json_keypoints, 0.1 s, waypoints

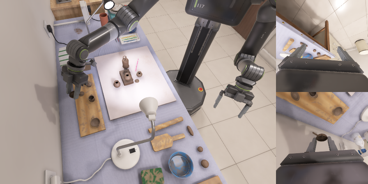R 791 -425 955, 49 -9 -86, 17 99 0, 38. L 484 255 862, 50 0 -87, 0 100 0, 110. Camera 1001 3 1558, -49 -23 -84, -45 89 1
{"right": {"points": [732.1, -415.0, 1058.7, 786.6, -454.1, 955.0, 796.3, -396.7, 954.8]}, "left": {"points": [423.7, 254.6, 966.1, 483.5, 319.5, 862.0, 483.7, 189.5, 862.3]}}

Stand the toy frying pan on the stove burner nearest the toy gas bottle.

{"right": {"points": [678.7, -408.8, 1043.9, 735.9, -442.6, 940.0, 740.6, -385.9, 939.7]}, "left": {"points": [423.2, 253.9, 966.4, 483.0, 318.8, 862.2, 483.2, 188.8, 862.5]}}
